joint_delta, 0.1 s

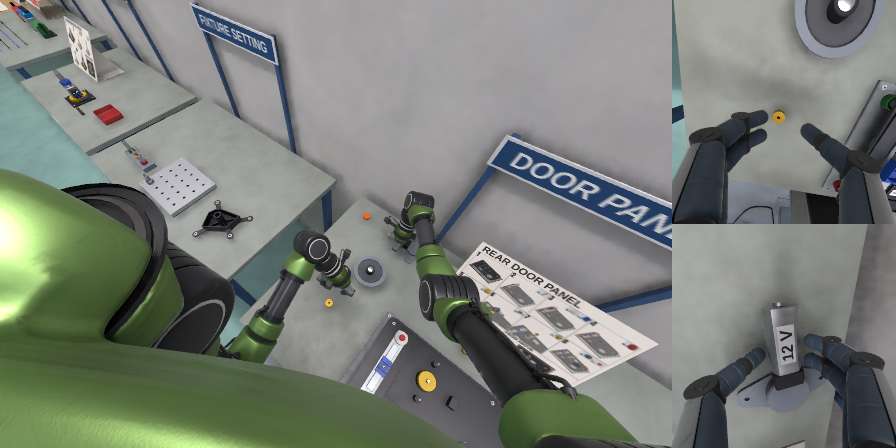R joints -17 35 45 13 -102 31, 622 -48 24, 25 -6 -97, 94 -23 26, 42, tips 0 -29 145, 12 30 147, -12 30 146. L joints -9 -19 129 42 -105 102, 313 113 132, 1 0 -100, -17 -98 0, 36, tips 0 27 145, 12 -26 147, -12 -26 147. Torso joints 748. Base. Camera 96 26 889, 49 19 -85, 37 -93 0

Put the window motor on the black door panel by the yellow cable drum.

R500500497499504499493t500504500i500496500m500496500 L500501500500499501501t500500500i500499500m500500500 B500500500
